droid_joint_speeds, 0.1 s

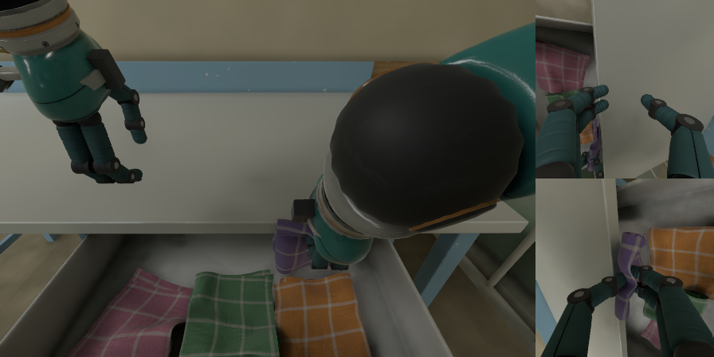R joints 76 39 -93 118 -149 82 107, 428 -71 811, 56 -2 -83, -83 0 -56, 0, tips 0 -5 143, 12 8 145, -12 7 145. L joints 96 63 -99 118 -115 61 85, 478 179 907, 39 -1 -92, 92 0 39, 45, tips 0 31 145, 12 -30 147, -12 -30 147. Torso joints 483. Base. Head 0 34. Camera 197 0 1057, 83 0 -56, 0 -100 0

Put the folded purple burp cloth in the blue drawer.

[-0.09, -0.05, -0.07, -0.05, -0.21, 0.00, 0.06, 1.00, 0.000, 0.000, 0.000, 0.000, 0.000, 0.000, 0.000, 0.000, 0.000, 0.00, 0.00, 0.00, 0.00, 0.00, 0.00, 0.00, 0.65, 0.000, 0.000, 0.000, 0.000, 0.000, 0.000, 0.000, 0.000, 0.000, 0.000, 0.000, 0.000, 0.00, 0.00, 0.00]
